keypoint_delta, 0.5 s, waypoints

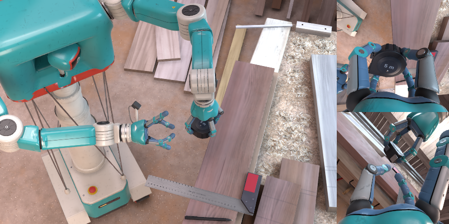R -47 1239 838, 100 0 2, 2 0 -100, 16, tips 0 -15 123, 97 0 108, 0 15 123, -97 0 108. L 62 1220 845, 6 100 -1, 92 -5 40, 66, tips 0 29 122, 40 0 123, 0 -50 123, -35 0 123. Camera 1429, -4 80 59, 100 5 0

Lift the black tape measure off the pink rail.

R507498502501499496501499505t500500500i500500500m500500500r500500500 L500500501485500493513498504t500479491i466500488m502536492r530500488
